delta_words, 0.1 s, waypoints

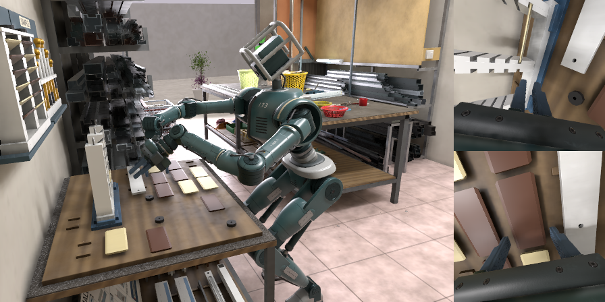R -312 492 1307, 1 100 0, -94 0 -33, 74. L -338 410 1086, -77 57 -27, 54 82 19, 13. Base. Camera 532, -1 30 95, 100 3 0

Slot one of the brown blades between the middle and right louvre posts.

R down 9 tipaway 0 L right 0 tipaway 0 B500500500
